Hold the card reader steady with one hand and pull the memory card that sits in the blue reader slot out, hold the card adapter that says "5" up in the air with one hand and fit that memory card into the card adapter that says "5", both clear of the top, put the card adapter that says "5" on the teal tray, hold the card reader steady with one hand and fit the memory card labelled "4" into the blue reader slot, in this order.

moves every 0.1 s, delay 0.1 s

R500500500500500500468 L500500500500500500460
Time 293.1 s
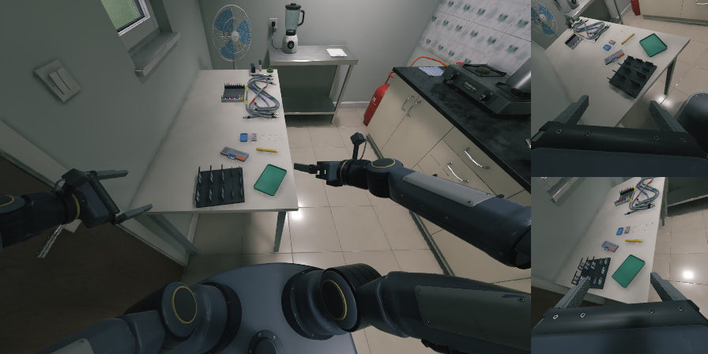C552 R536610346450556566586536536110e579537242 L410604317530565570562542434110e433536216

R496503504500499499500 L502501504499499498460
R490507511501497499500 L504504511498498495460
R481513519502494498500 L506507519496497491500
R474518526502492497500 L509510526495495487460
R470521531503491496500 L511512531494494485460
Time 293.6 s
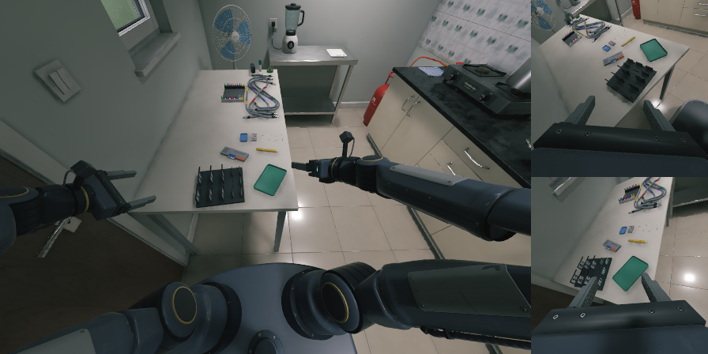C552 R528616354446557563584532543078e577535257 L413607325535565568570530435073e428535224

R468521533503491496500 L511512532494494485460
R468522533503491496500 L512512532494495484462
R467522532503490497500 L511511532494494484500
R468521532503490497500 L512511532494494484500
R469521532504490496500 L512511532494494484500
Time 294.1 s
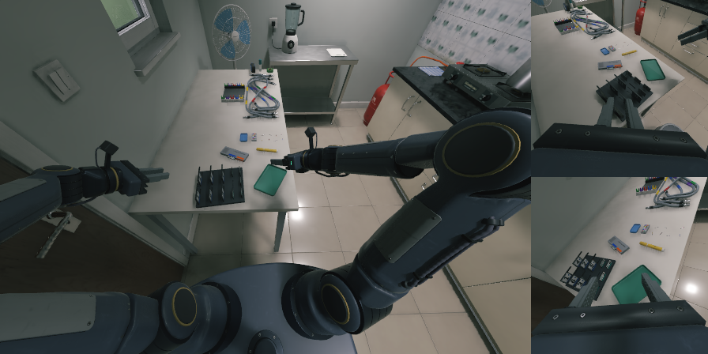C552 R511628371440558555577524559078e565538288 L419614343547561564581500441020e417535244

R468521533504490496500 L512511533493494484500
R468521533503490497500 L511511532493494485500
R467522533503490497500 L512511532494494484500
R468522532503491496500 L512511532494494484500
R468521532503491496500 L511510533494494484500
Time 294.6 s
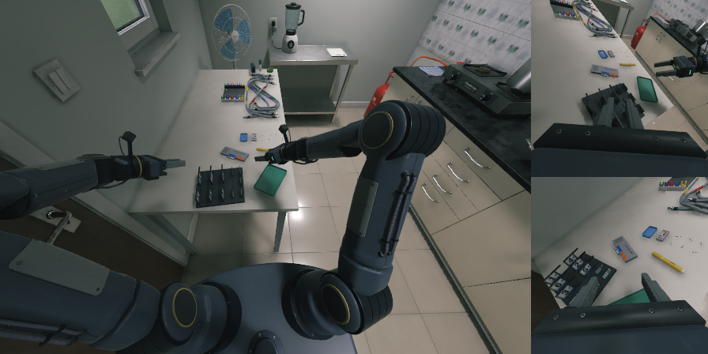C552 R493641389435560546566515574078e552550311 L425621361557553562582467453020e411541265

R468521533504490497500 L511510532494494484500
R469521533504490497500 L511511532494494485500
R469522533503491496500 L511510533494494485500
R468522533503491496500 L511510533494493484500
R469522533503490496500 L511511533493493484500
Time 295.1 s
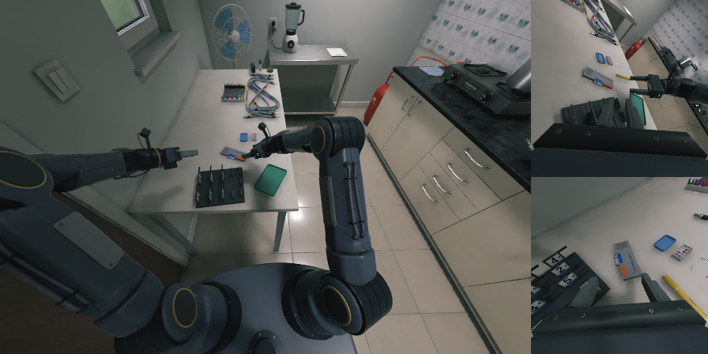C552 R476653407431562537552506585078e535569326 L431627379564543563573439467020e407551283

R471521532503491497500 L512511533493494484500
R473520529503492497500 L512510533494494484500
R481519521502494498500 L511510533494494484500
R490517511502497499500 L510510533494494484500
R498511504 L511509532494494485500
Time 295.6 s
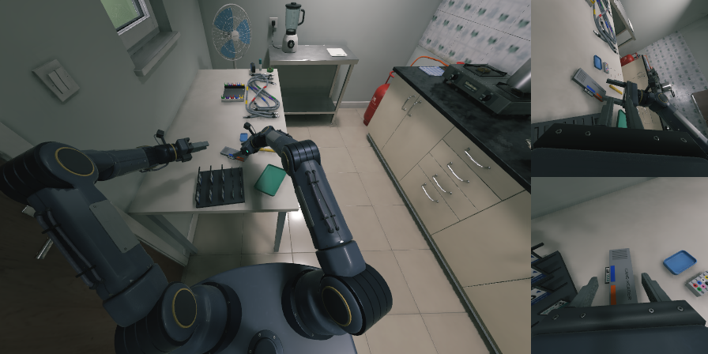C552 R463665420430565530540500592078e524593334 L437633397569531566553417484020e406565299

R501503501 L509508529494494486500
L508507523496495489500
L506505516497496492500
L504502509498498495500
hold
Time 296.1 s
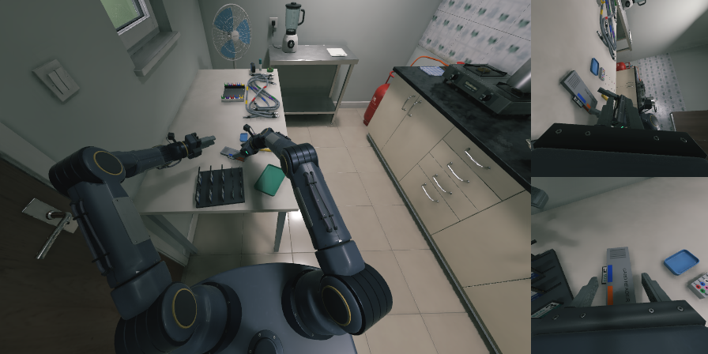C552 R463666421430564531541500591078e524594334 L440637409569523568537407494020e407575307

L501499500
hold
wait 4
R501498498 L501498498
hold
hold
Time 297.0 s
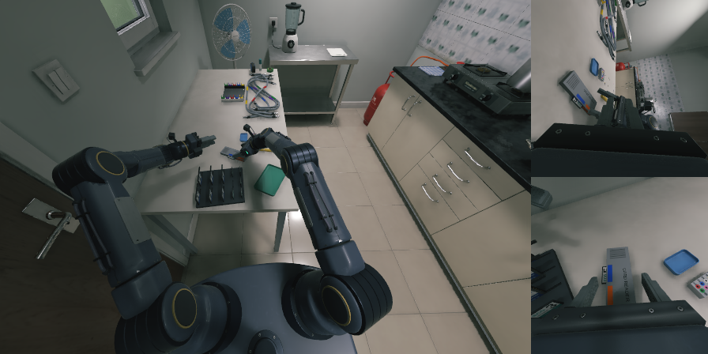C552 R463666420430564531541500591078e524594334 L441637409569523568537407494020e407574307

hold
R501505498499500497500
R501511497498500495500
R501514497498500497500
R501514499499500499460
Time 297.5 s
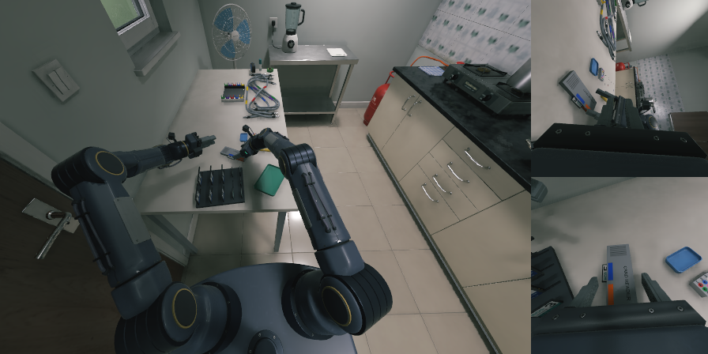C552 R463669420433568530540500591078e522596334 L441637409569523568537407494020e407574307

R501510499500500500460
R501504499500500500460
hold
hold
R501499499500500500460
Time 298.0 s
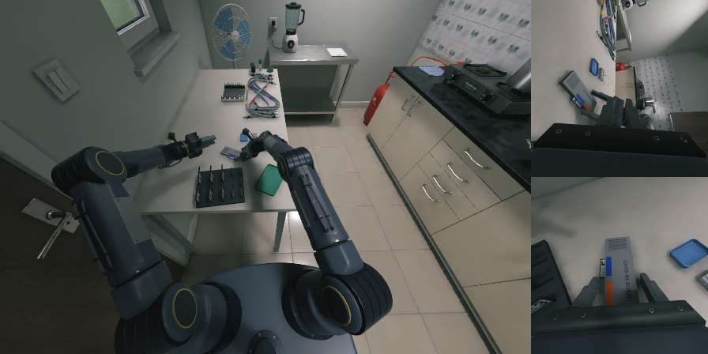C552 R463673420433568529540500591059e522598334 L441637409569523568537407494020e407574307

R501499499500500500460
R501499499500500500490
R501499499501500500490
R501499499501500500490
R501499499500500500500
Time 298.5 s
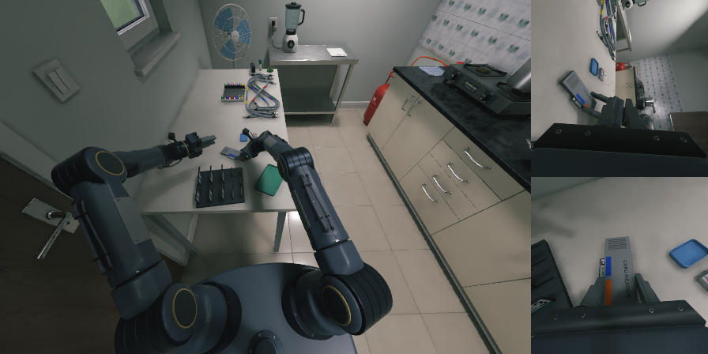C552 R463673420433568530540500591055e522598334 L441637409569523568537407494020e407574307

hold
hold
R500488498 L506501504
R500476499500500501500 L511502509
R498465501501500505500 L512502509
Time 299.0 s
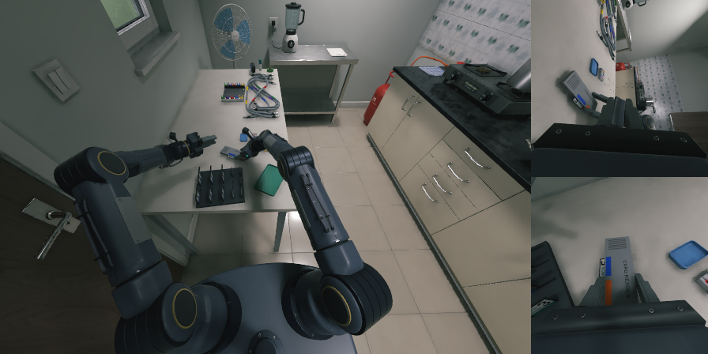C552 R463668420433568529540500591055e522595334 L443637411569523568537407494020e408576308

R496462502502500509500e506486498 L510501507
R493460503502501514500 L506501504
R491463504502501517500
R492467504503501517500 L501499499500499500500
R493469504503501515500
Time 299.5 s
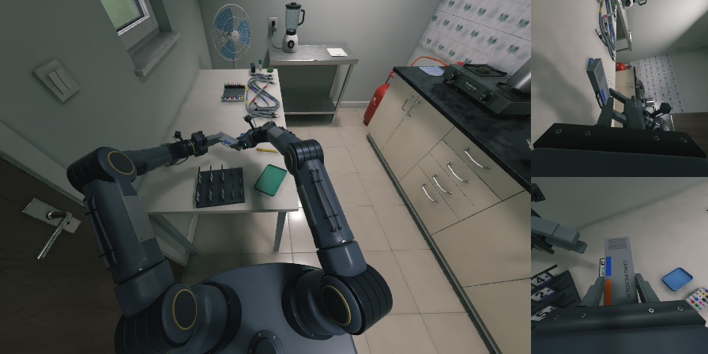C552 R459649422419549533541507591055e528589334 L445638413569523569537407495020e409577310

R495475503502501512500
R497482501501500509500
R499491500
hold
hold
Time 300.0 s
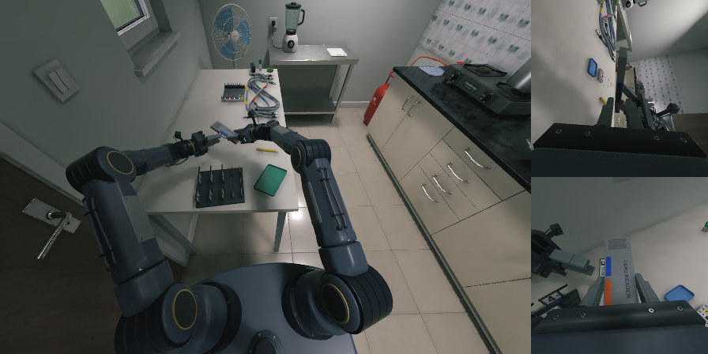C552 R457642423414537534540511591055e531590335 L445638413569523569537407495020e409577310

hold
hold
hold
R501498499
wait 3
L504501504
L508503508
L510504509
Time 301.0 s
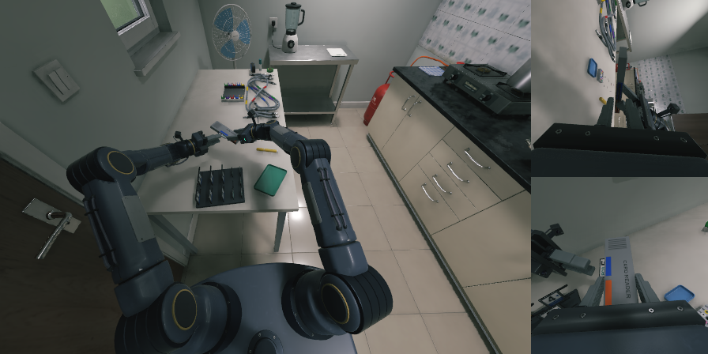C552 R457642424414538534540511591055e531590335 L446639415569523569537407495020e410579311

L509502507500500499480
L505500504
L503500501500500500500
hold
hold
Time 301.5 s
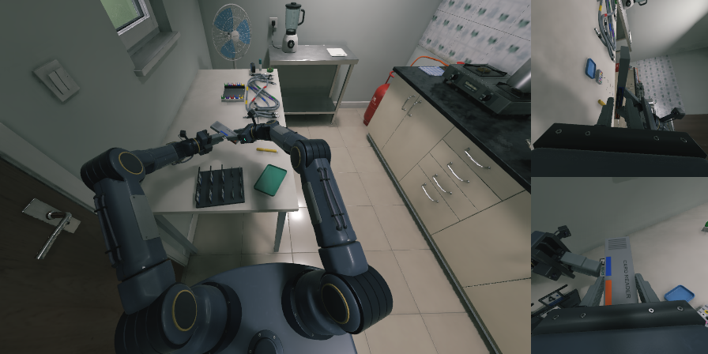C552 R457642423414538534540511591055e531590335 L449640418569523569536407495016e412581313

hold
hold
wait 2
R502499500501501501500 L500499498
R502499501501502501500 L500499496
R503499503 L499499495
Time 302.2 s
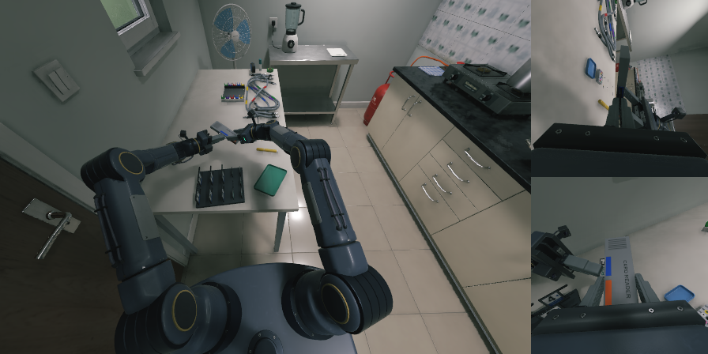C552 R457642423414537534540511591055e531589335 L449640418569523569537407495002e412580313

R504499504501503500500 L499498494
L499499493
L498498492
R504499504501503500500 L497498491
R503499503500502500500 L497498490
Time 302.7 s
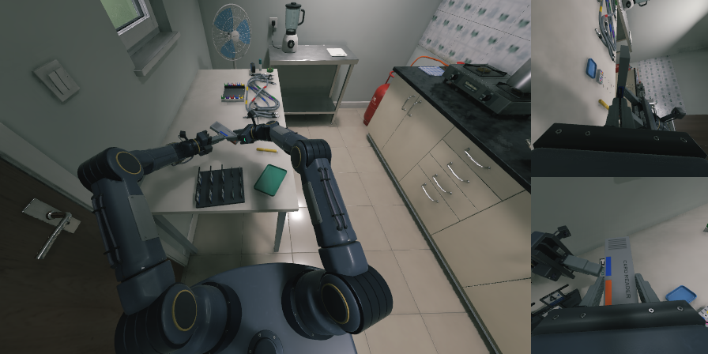C552 R457642423413537533539511591055e531590335 L449640417568523569537407495002e411579312

R503499503 L497498491
R502499501 L497498492
R500499498501500500500 L496498490
L495498486
L495497486
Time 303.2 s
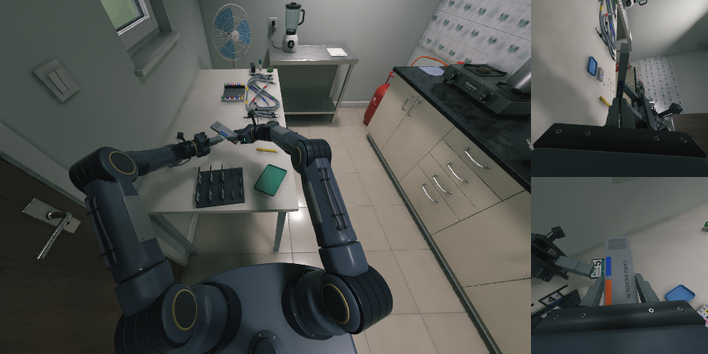C552 R457642423413537534540510591055e531589335 L447640412569523569537407495002e408577309

L496497489
L498498494
hold
hold
hold
hold
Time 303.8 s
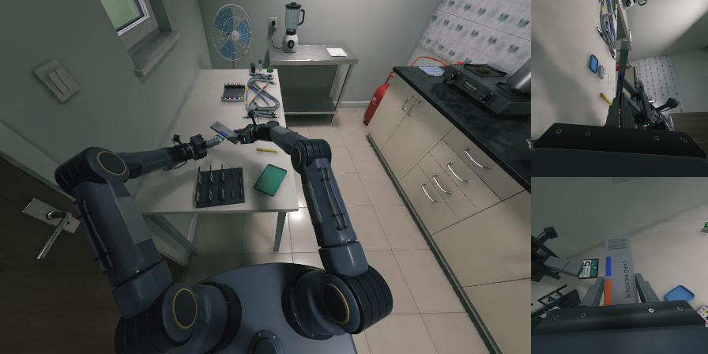C552 R457642423414537534540510591055e532589335 L445639409569523569536407495002e407575308

R502504498499500497500 L500498498500498503500
R504511497499500494500 L498496497499495506500
R506518495499499491500 L497494495498492508500
R509524494498499487500 L495494494497489511500
R509528494498499485500 L495493494497488513500
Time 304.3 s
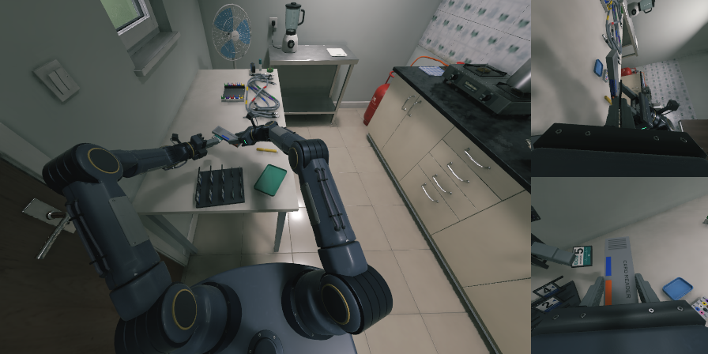C552 R459650422419550532541507591055e529590334 L443637407557532575547412502002e409567303

R509529494498499485500 L494493494497489514500
R510531494498500486500 L494494494497490515500
R508532495498500487500 L494493494497491515500
R505530496499500492500 L495494494498492514500
R502526498 L496495494498493513500
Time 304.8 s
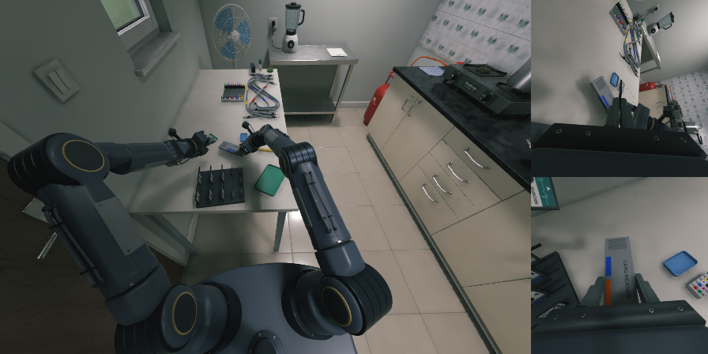C552 R463667420433568529540501591055e522594334 L440634405532548581567428516002e414556296

R502519499 L497496495498495511500
R501512499 L499497496498497507500
R501505499 L499498497499498504500
R501501498500500500523 L500499498
R501499499
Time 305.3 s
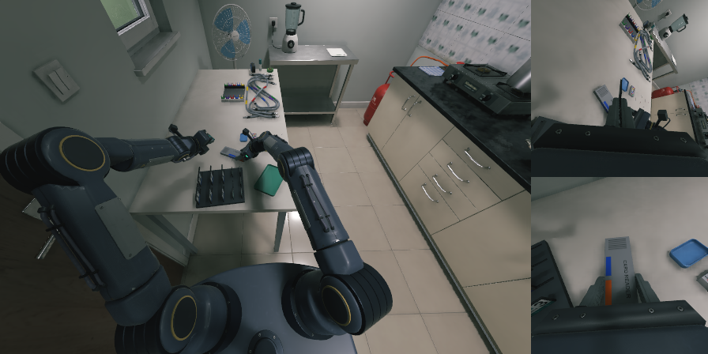C552 R463673420433568529541500591055e522598335 L438633403522554582574437522002e419552294

hold
hold
hold
hold
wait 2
R501488498 L499496496498497501500
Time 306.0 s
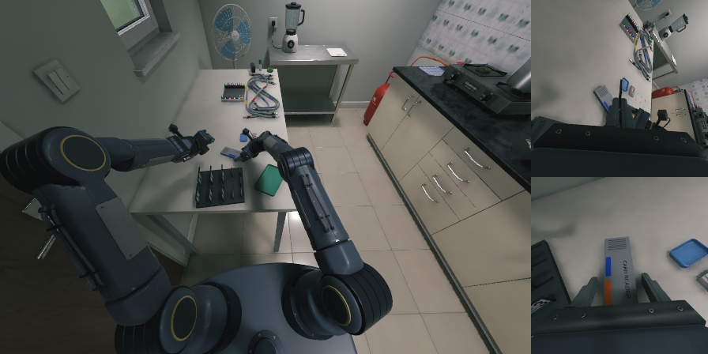C552 R463673420433568529541500591078e522599335 L438633403522554582574436522002e419552294

R500478498500500500460 L497494493496494502500
R500474497501502500460e495482495 L499494492494494500500
R500479496502504501460e495480492 L498494493494495497500e457516490
R497480495502505501500e497478492 L493490493496495496500e463515490
R498482494502506501500 L497490491495495495500e475510492
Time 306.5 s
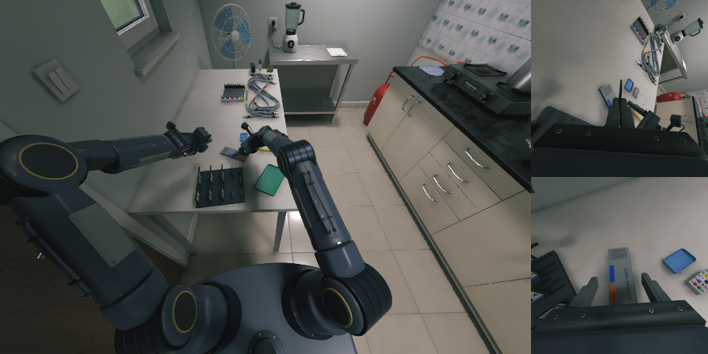C552 R463662419434567534545499589064e521587331 L437630400515561578570438535002e408555289

R497485491503511501462 L496489489491493494500e480508492
R496488487505515501500 L495487486486493495500
R495490484505517501500 L495486484484494498500
R497491484505517500500 L495487484484495501500
R497493484504516499500 L495488485484496503500
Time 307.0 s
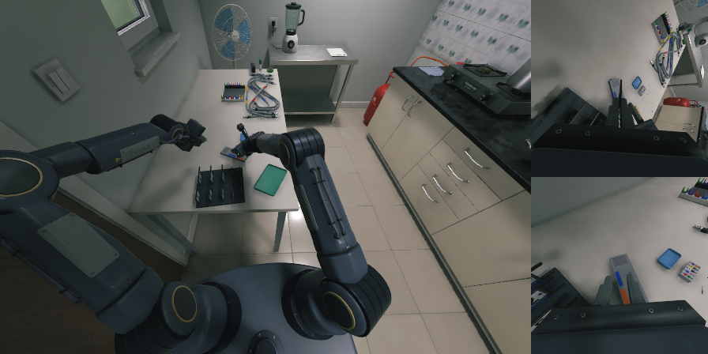C552 R460656413445562555567493574026e522572324 L433624393510577563561445557002e402556285

R497496484502514498500 L496489486485496504500
R497495483502514498500e524501508 L496490487485497503500
R496492480502516498500e513499503 L495489486483497502500
R495491478500518497500e491493493 L495487484482497501500
R493493475497517496500e477490487 L496487483482497499500
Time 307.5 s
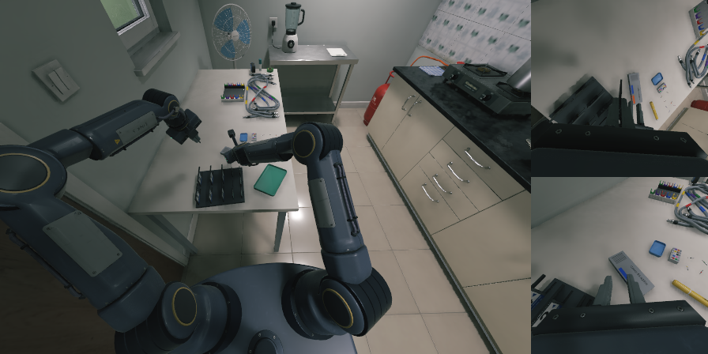C552 R457652403466562570585489551026e527569324 L430618386503593537559468574002e405556289

R494496473494517496500 L496488484482498497500
R494498473491515497500 L497488485482499495500
R493500472489513497500 L499488486485500491500
R493501472487512498500 L501489488489502487500
R493501473485511500500 L501492491492504484500
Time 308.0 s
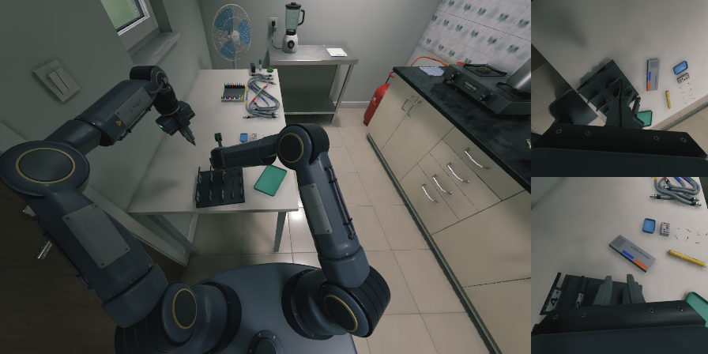C552 R454652389488575565595490529026e519566319 L429612379516598510556483581002e406561296

R493502473484510501500 L503493493494505483500
R493503475485509502500 L504494494497505483500e485522507
R494503478486508503500 L505493494498505482500e482526507
R495506482489506502500 L503494495498505481500e483527507
R498511490494503501500 L504494496499505482500e486526507
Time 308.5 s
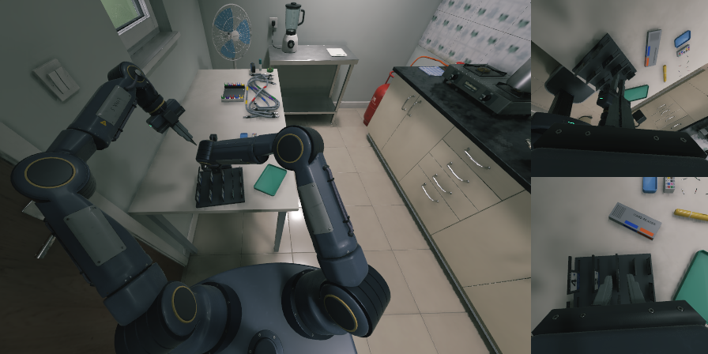C552 R450654377494590544599499515026e519569321 L430608376548587500555469577002e399572299

R500511495497501501500 L504494495500505482500e486527507
L504493495500505483500e489528508
R501500499 L504493495499505482500e492529511
L504493496499505482500e494531510
L502493496500505482500e496528510
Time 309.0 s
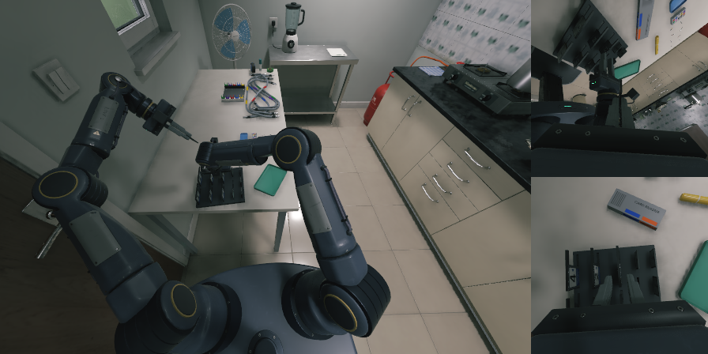C552 R449657375494591542599500514026e518571322 L432605374574567493549452573002e393587302

L502493496500505483500e499525509
L503494496500504487500e500520507
L503495496500503490500
L502497497500502494500
hold
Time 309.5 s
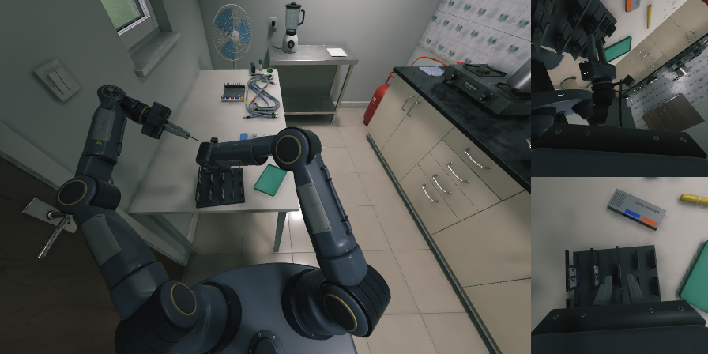C552 R450657375494591542599500514026e518571322 L432603373587549488542442570002e392596305

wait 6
L502499499
hold
hold
hold
R500506503
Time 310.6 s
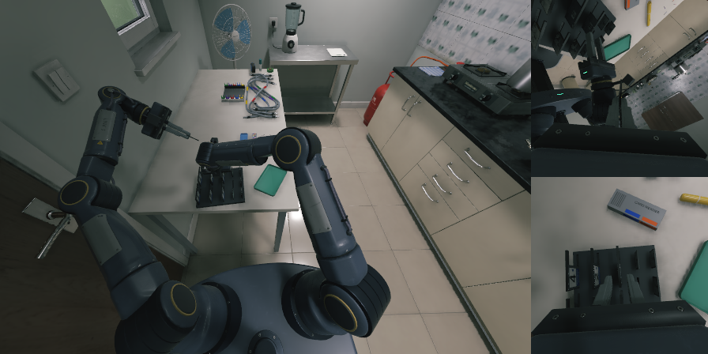C552 R450657375494591542599500514026e518571322 L432603373587548488542442570002e392596305

R499513507500501500500
R499518510
R499520510
R500518508
R501513506500500500474
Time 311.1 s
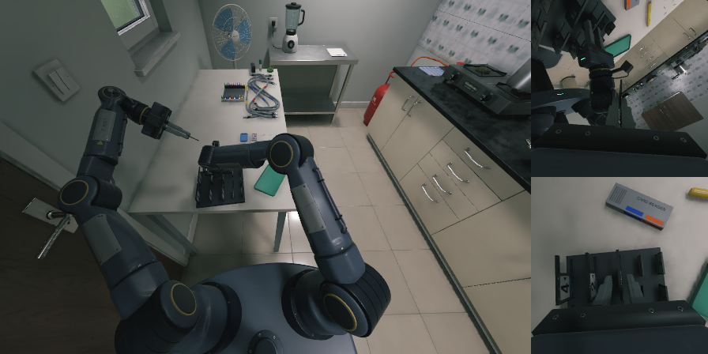C552 R449667380495591542599500513026e515578325 L432603373587548488542442570002e392596305

R501506503
R501503501
hold
hold
hold
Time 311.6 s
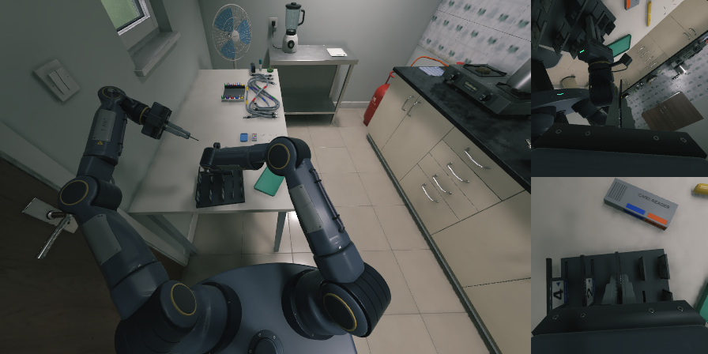C552 R449669382495591541599500513004e515580325 L432603373587548488542442570002e392596305

hold
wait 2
R501487499
R501474499
R501460499501498500500
R504456499502497500500 L502499498
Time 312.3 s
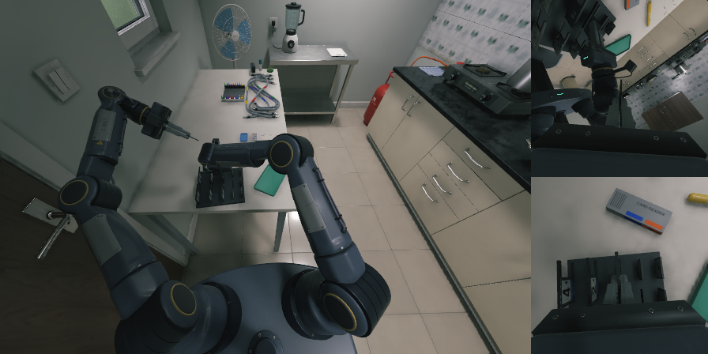C552 R449659382494591542599500514004e517576324 L432603373587548488542442570002e392596305

R508463499505492501500
R513478500508486502500
R515488501509484502500
R515491500509484502500
R516492500509484501500 L501499499
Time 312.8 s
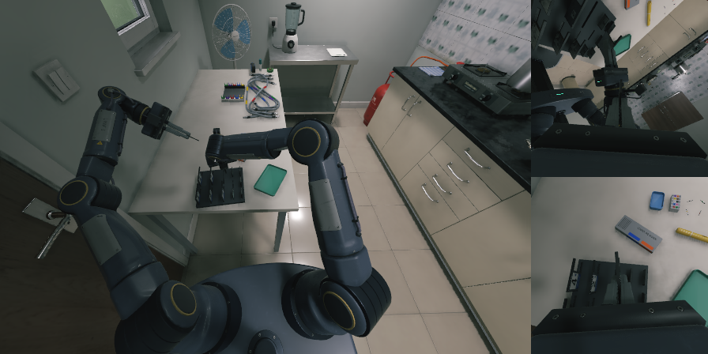C552 R454647382481584551593499537004e530564321 L432602373587548488542442570002e391596305

R516492500509484501500
R515492500509483502500
R515492499509483502500
R515492499509484502500
R515492499509484502500
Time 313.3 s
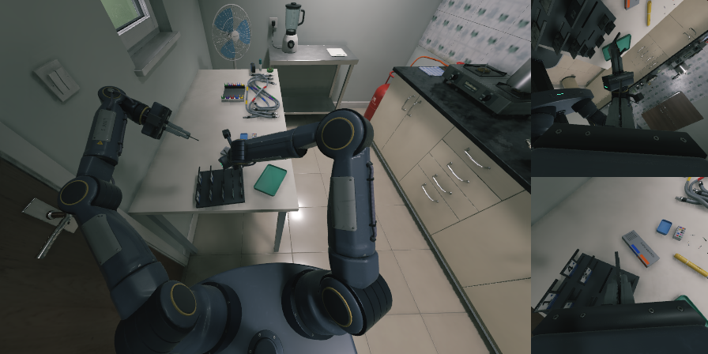C552 R462643382462574556578492563004e543558318 L432602373587548488542442570002e392596305

R515492499509484502500
R514493498509484502500
R515493498510483502500
R515492498509484502500
R515492498509484502500
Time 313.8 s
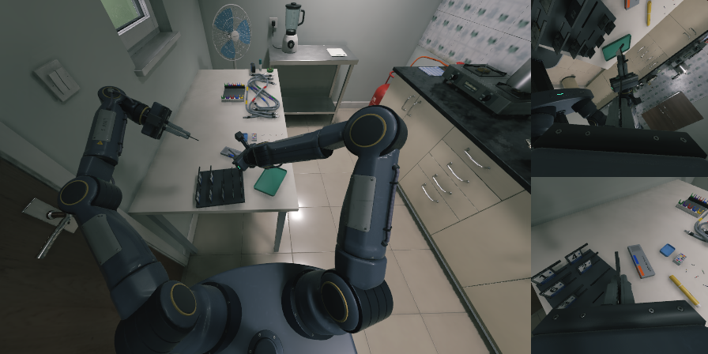C552 R470639382443563553555482581004e557556317 L432602373587548488542442570002e391596305

R515492497510483502500 L503500498
R515493497509483502500 L512503498
R515492497509484502500 L523506497e496512500
R514492498510484502500 L534509497e496516501
R515492497510483502500 L542513497
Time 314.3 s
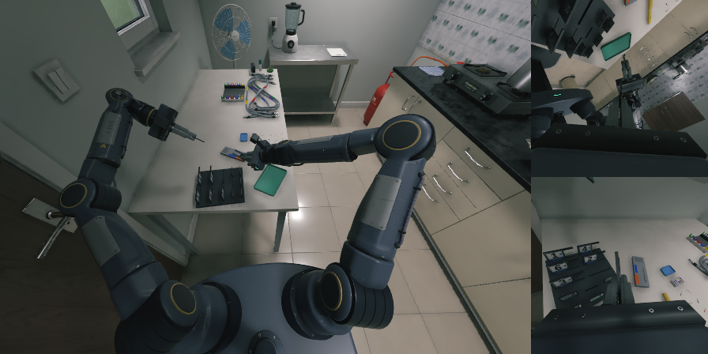C552 R478635381426552543529467590004e576563317 L441605372587548488542442570002e390600304

R515492497509484502500 L548514496
R515492496509484502500 L550515495e502518505
R515493497509484502500 L548515496e506520509
R513494497508486502500 L542514499
R510495497506489501500 L532512501
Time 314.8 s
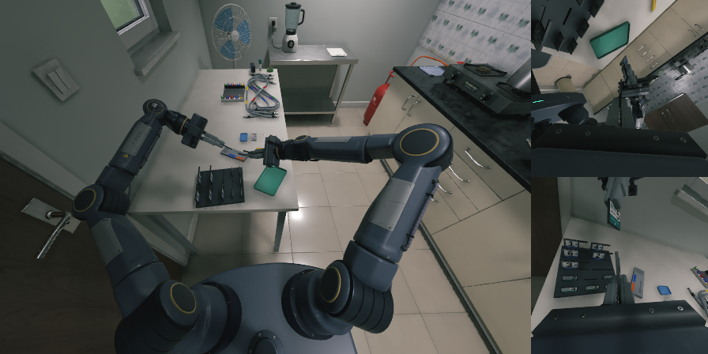C552 R485632379414544528504453588004e584567315 L466613371587548488542442570002e391607307

R507497497504492500500 L521510503
R504498499 L509505502
R501499499 L503501500
hold
hold
hold
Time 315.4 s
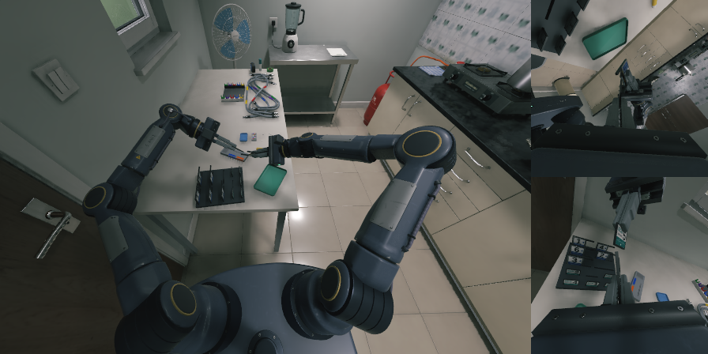C552 R487631379413543523498450587004e585567315 L471616372587548488542442570002e393608309

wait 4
R499499499 L499499499
L498499499
hold
hold
hold
L501500499498497499500
L502501498497493497500
